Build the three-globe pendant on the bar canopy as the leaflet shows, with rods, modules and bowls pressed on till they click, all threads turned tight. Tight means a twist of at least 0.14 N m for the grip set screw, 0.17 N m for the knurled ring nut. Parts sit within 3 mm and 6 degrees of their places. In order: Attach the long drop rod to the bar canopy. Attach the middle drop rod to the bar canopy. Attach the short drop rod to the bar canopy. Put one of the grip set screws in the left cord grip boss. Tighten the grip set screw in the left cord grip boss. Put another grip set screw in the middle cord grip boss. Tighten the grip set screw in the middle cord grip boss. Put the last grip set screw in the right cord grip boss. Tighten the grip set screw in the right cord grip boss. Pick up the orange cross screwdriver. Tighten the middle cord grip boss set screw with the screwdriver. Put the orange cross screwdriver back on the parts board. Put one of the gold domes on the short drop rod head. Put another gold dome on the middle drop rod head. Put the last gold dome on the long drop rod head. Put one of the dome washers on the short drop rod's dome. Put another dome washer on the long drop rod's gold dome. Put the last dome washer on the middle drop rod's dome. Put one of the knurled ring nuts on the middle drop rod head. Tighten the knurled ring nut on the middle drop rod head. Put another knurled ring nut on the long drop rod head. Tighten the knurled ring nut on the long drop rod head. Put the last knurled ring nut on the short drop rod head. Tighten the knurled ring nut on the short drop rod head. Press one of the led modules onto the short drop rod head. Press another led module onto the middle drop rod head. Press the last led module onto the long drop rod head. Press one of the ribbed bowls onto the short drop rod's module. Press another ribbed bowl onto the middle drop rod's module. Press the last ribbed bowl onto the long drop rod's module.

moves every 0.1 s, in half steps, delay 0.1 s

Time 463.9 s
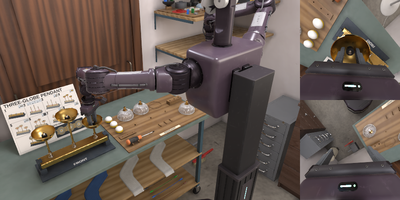C529 R591644625506600496401506488110e646555584 L414690529501600499482500402034e447599467

L502498499500486500500
hold
hold
L503498498500500500466
hold
hold
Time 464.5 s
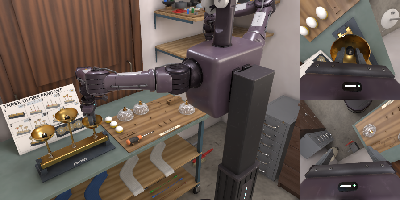C529 R591644625507600496401506488110e646555584 L414690529501600499496499400034e447599467

hold
hold
hold
L502498499500520500500e502494511
L501498497500554500500
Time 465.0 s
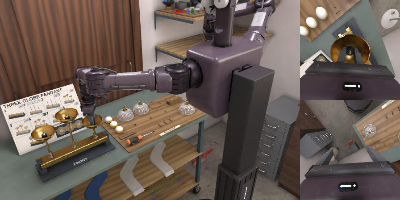C529 R591644625507600496401506488110e646555584 L414690529501600499493499400024e447599467

L502498499501582502500
L502498499501598502500e500484507
L502498499500606500500
L502498499500608500500
L502498499500608500500
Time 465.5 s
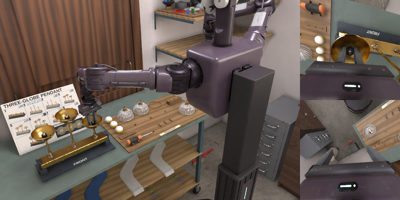C529 R591644625507600496401506488110e646555584 L414690529500600499420500440024e447596468

L502498499500606500500
L502498499500606500500e501484509
L502498499500608500500
L502498499500608500500
L502498499500608500500
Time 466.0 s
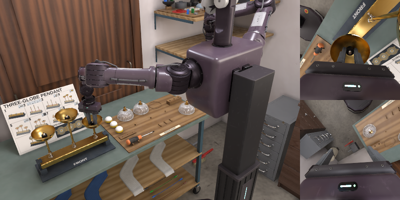C529 R591644625507600496401506488110e646555584 L414690529499600500412500548024e447592469

L502498499500606500500
L502498499500606500500e499504503
L502498499500608500500
L502498499500608500500
L502498499500608500500e500502507
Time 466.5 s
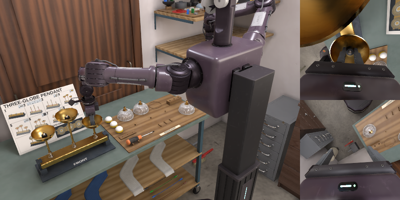C529 R591644625507600497401506488110e646555584 L414690529499600501496499600024e447591469

L502498499500608500500
L503498498500606500500e500504507
L503498498500606500500
L503498498500608500500e500504507
L503498498500608500500
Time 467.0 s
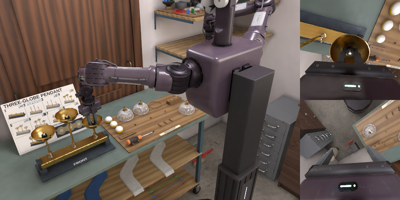C529 R591644625507600496401506488110e646555584 L414690529500600501578499563024e447591468

L502498499500606500500e500502512
L502498499500608500500
L503498498500602500500e500504512
L502498499500590500500
L501498497500564500510
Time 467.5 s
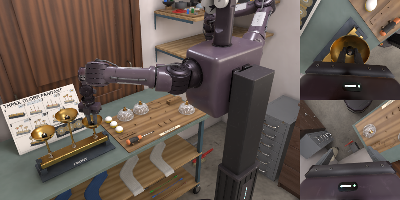C529 R591644625507600496401506488110e646555584 L414690529501600500595499468024e447591469

L502498499500530500509
hold
hold
hold
hold
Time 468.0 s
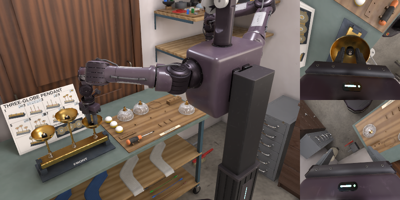C529 R591644625506600496401506488110e646555584 L414690529501600500586499449033e447591469

L502498496500480500500
L502500496500446500500
L502500496500418500500
L502498499501402502500
L502498499500396500500
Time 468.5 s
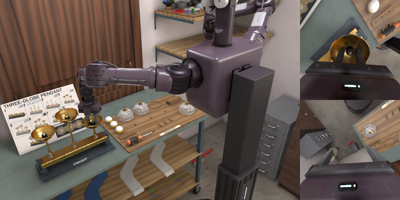C529 R591644625507600496401506488110e646555584 L414691529501600501600499494033e447593468

L503498498500394500500
L502498499500392500500
L502498499500392500500
Re493500504 L502498499500392500500e500508507
L502500496500394500500
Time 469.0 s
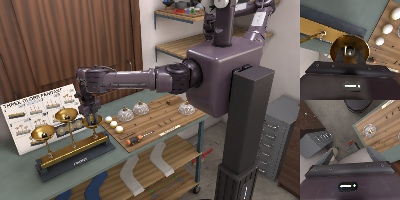C529 R591644625507600496401506488110e646555584 L414690529500600501556499583033e447597466

L503498498500394500500
L503498498498392501500
Re492498503 L502498499500392500500e500500512
L502498499500394500500
L502498499500394500500e499504510
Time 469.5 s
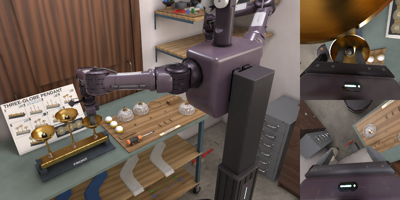C529 R591644625506600496401506488110e646555584 L414691529499600501458499591033e447599466

L502500496500392500500e499496510
Re494504506 L501498497500392500500
L502498499500392500500e500498512
L503500498500394500500
L503496501500394500500e498500511
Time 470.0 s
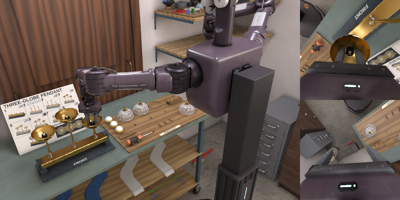C529 R591644625506600496401506488110e646555584 L414691529499600500400499510033e447599466

Re494504502 L502500496500392500500e500496512
L502496499500392500500
L503498498500394500500e501498509
L503500498500394500500
L502498499500398500500
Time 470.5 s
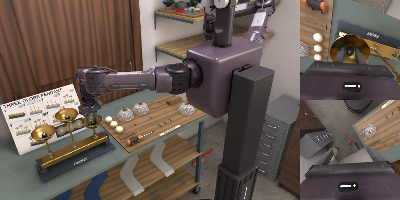C529 R591644625506600496401506488110e646556584 L414691529500600499441500420033e447598467

L503498498500408500500e500504507
L502498499500436500500
L502498499500472500500
hold
hold
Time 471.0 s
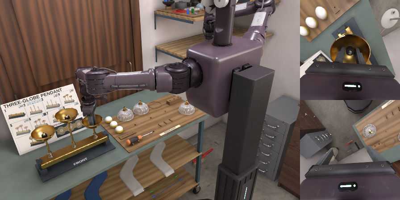C529 R591644625507600496401506488110e646555585 L414691529501600499496499400033e447599467

hold
L502498499500500500467
hold
hold
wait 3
L503498498500520500500
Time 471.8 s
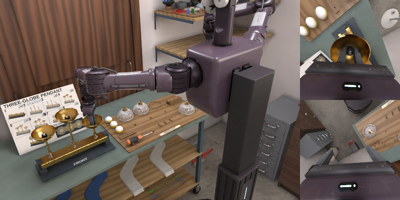C529 R591644625506600496401506488110e646555584 L414691529501600499496499400023e447599467

L503498498500554500500
L502498499500582500500
L502498499500598500500
L503498498500604500500
L502498499500608500500e499484510
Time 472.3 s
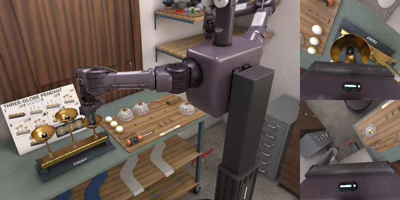C529 R591644625507600496401506488110e646555584 L414691529500600499442499418022e447598467

L501498497500608500500
L502498499500608500500
L502498499500606500500
L502498499500606500500e501482509
L502498499500608500500
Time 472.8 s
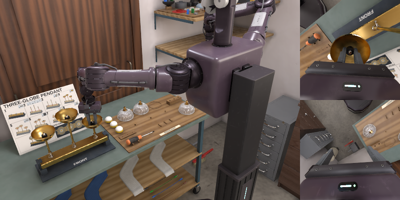C529 R591644625506600497401506488110e646556584 L414691529499600499400500508022e447595468

L502498499500608500500
L502498499500606500500
L502498499500606500500
L502498499500608500500
L502498499500608500500e499506503
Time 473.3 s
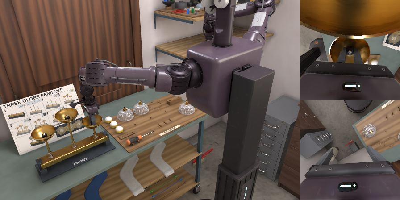C529 R591644625506600497401506488110e646556584 L414691529499600500456500590022e447591469

L502498499500608500500
L502498499500608500500e500504507
L502498499500608500500
L502498499500606500500e500504507
L502498499500608500500
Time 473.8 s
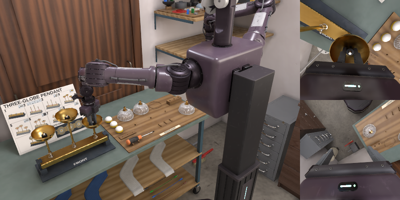C529 R591644625507600496401506488110e646556584 L414691529500600501555499583022e447591468

L502498499500608500500e500500512
L502498499500606500500
L502498499500606500500e500502507
L502498499500602500500
L502498499500590500500
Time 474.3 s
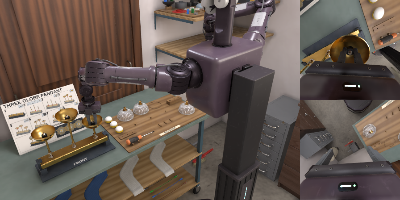C529 R591644625507600497401506488110e646556584 L414691529501600500600499495022e447591469

L502498499500564500511
L502498499500530500500
hold
hold
hold
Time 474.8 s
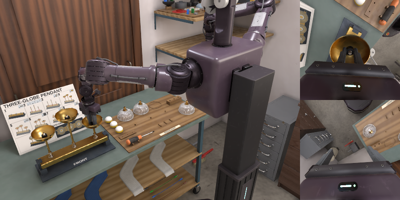C529 R591644625507600496401506488110e646556584 L414691529501600500586499449031e447590470

hold
L502500496500480500500
L502498496500446500500
L502498496500418500500
L503500498500402500500
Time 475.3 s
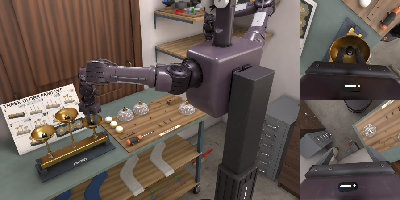C529 R591644625506600496401506488110e646556584 L414691529501600500594499467033e447591469

L502500499500394500500
L502498499500392500500
L503498498498394501500
L502498499498394501500
L502498499501394502500
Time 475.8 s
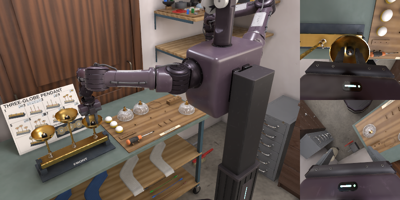C529 R591644625506600496401506488110e646556584 L414691529500600500579499561033e447596467

L501498497501392502500
L502498496500392500500e499508506
L502498499500394500500
L503498501500394500500
L503500498500392500500e497502509
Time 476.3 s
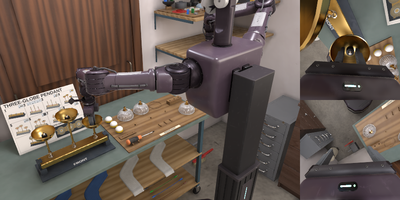C529 R591644625507600497401506488110e646556584 L414691529499600501488499599033e447599466

L502500496500392500500
L502496499500394500500e500496512
L502498499500394500500
L502498499500392500500e498500511
L503500498500392500500e498496511
